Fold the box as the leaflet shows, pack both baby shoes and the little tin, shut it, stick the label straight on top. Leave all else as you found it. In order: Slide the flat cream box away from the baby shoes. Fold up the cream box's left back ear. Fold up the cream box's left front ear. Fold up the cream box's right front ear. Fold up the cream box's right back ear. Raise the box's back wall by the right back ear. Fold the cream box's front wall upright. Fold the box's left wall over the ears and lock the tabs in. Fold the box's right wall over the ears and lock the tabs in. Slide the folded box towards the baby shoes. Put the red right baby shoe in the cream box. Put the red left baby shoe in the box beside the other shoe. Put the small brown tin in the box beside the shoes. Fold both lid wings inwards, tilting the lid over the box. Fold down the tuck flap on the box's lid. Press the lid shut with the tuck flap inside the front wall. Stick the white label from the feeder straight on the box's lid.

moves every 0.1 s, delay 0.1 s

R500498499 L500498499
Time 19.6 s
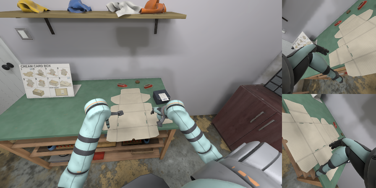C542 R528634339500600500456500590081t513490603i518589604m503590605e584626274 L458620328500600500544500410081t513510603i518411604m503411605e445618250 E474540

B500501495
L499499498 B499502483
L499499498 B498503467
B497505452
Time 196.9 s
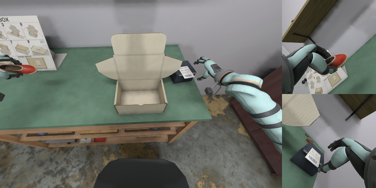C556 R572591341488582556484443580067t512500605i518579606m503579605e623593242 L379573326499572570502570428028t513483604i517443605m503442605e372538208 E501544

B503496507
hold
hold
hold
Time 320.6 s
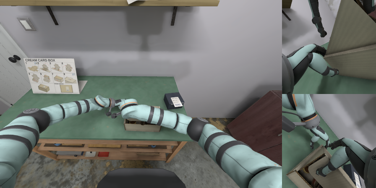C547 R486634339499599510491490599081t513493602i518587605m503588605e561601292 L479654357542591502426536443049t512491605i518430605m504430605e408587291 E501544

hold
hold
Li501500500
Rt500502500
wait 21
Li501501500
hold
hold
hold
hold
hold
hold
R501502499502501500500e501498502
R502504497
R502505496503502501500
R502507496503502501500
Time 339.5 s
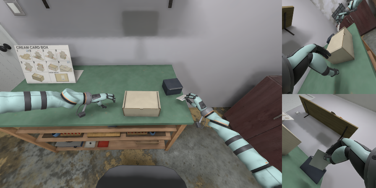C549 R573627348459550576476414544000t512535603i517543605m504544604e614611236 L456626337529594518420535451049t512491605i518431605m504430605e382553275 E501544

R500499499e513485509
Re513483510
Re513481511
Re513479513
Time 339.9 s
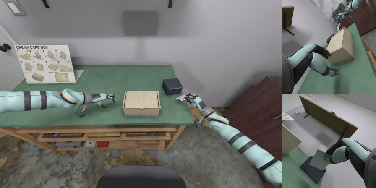C549 R573626348459550576476413544000t512535603i517543605m504544604e620605239 L456626337529594518420534451049t512491605i518431605m504430605e382553275 E501544

Re512477515
Re512475518
Re511473520
R499498498e508476518 L501498500t500497500i500503500m500503500
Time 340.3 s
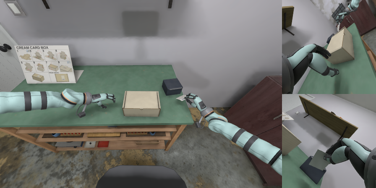C549 R573627348459550576476413544000t512535603i517543605m504544604e626595246 L456626338529594518420535451049t512491605i518431605m504430605e382553275 E501544

R497494492502502502500 L507496504499503502500t500496500i500505500m500505500
R493490485504505505500 L515494508498506504500t500496500i500505500m500505500
R487485477506508508500 L524491514497508506500t500496500i500505500m500505500
R481480472507510510500 L532488519496511507500t500496500i500504500m500505500
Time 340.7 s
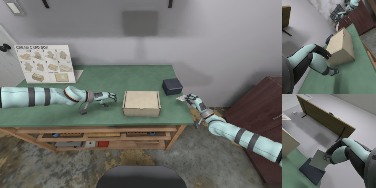C549 R572625345460547579481411542000t512535603i517543605m504544604e628591246 L460625339527595515417531454041t513488605i518435605m504434605e386550280 E501544

R473477474508510511500t501507498i500494498m500496498 L536486522496513509500t500496500i500503500
R464476479508510510500t501508497i500493497 L537486523495513510500t500499500m500501500
R457477489506508508500t501509497i500492497e469539494 L537486523495513509500t500493499i500505499m500502499
R453480498505506506500e463537506 L537486523495513509500t500498500i500501500m500501500
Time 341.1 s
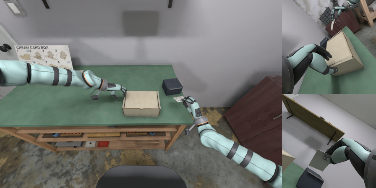C549 R560615335467532589501406534000t513535604i517543605m503543604e621604235 L474621349517598504407518469033t513485605i518439605m504438605e406540296 E501544

R450485503505505505500t501505499i500496499m500497499e457535512 L536487523496513509500t500495499i500503499m500502499
R450489506504504504500t501506498i499495498 L533488520497512508500t500501500i500498500m500500501
R449496508503503504500t501507497m500496498 L525490514497509506500
R449500510503503504500t501509497i499493497 L516493508498505504500
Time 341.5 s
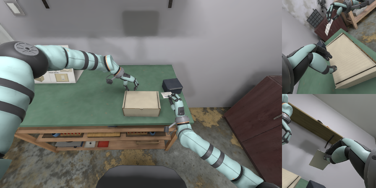C549 R539609336473524593511405528000t513535604i518543605m503543604e602620238 L490616359504600495401503488027t513481604i518441605m504440605e432539305 E501544

R449503511503503503500i499492497 L507496503500502501500
R452507511502503502500
R461514508501502502500m501496498 L498499499
R473519505501501502500t501510496i500491496e478499518 L499499499500500500500
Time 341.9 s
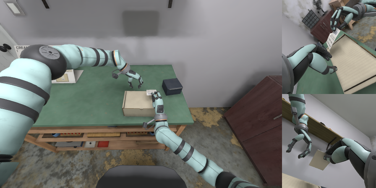C549 R517611341477518596518404523000t513535604i517543605m503543604e579628246 L494614361500600493400500493030t513482604i518439605m504439606e439541306 E501544

R487519503t501508497i500493497e491497515
R497516501t501506498i500494498m500497499e497498507
R500508499i499496498
Ri499495498
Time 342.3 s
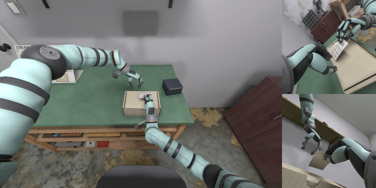C549 R510619343478517596520404521000t513535604i518542605m503543604e573627251 L494614361500600493400500493030t513482604i518439605m504439606e440541306 E501544

hold
hold
hold
hold
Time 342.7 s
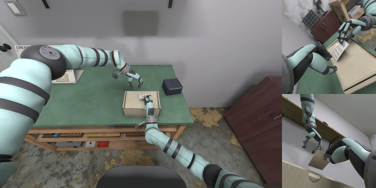C549 R510620343478517596520404522000t513535604i518543605m503542604e573627251 L494614361500600493400500493030t513482604i518439605m504439606e440541307 E501544

L500498498
hold
hold
R501499498 L501499498
R502502498500501500500 L506502497
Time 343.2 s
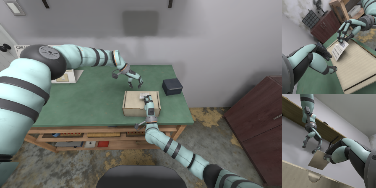C549 R510620343478517596520404522000t513535604i518543605m503542604e574627251 L494614361500600493400500493030t513482604i518439605m504439606e439541306 E501544

R503505498 L512505496
R502507498500501500500 L519507495
R501507498 L525510495
R501504498 L526511494
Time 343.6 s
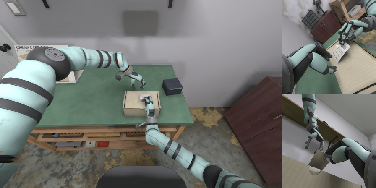C549 R511622343479517596520404522000t513535604i518543605m503542604e573628250 L499617360500600493400499493030t513482604i518439605m504439606e443543307 E501544

L523511494
L516513495
L508514497
L503513497
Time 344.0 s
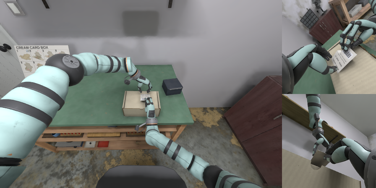C549 R511624343479517596520404522000t513535604i518543605m503542604e573628250 L509623358500600493400499493030t513482604i518439605m504439606e450548307 E501544

L500512497
L499509498
L499506499
L500504499
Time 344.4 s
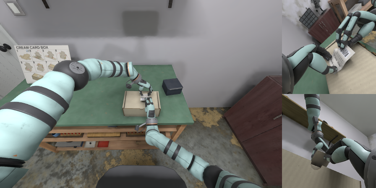C549 R511624343479518596520404522000t513535604i518543605m503542604e573628250 L510629358500600493400500493030t513482604i518439605m504439606e451552307 E501544

L500505498
Rt500508497i499493497 Lm499498500
Rt500509497i499492497
Rt500511496m501497498
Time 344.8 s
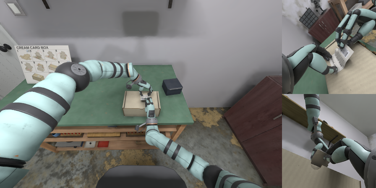C549 R511624343479518596520404522000t513534604i518543605m503542604e573628251 L510629358500600493400500492031t513483604i518439605m504440605e451553308 E501544

Lm499497501
Rt501508497i499494497 L499503499
Rt500503499i500498499m500499500 L499499499m500497502
Rt500499500i500501500m500501500 L499494497t499499501i500500501
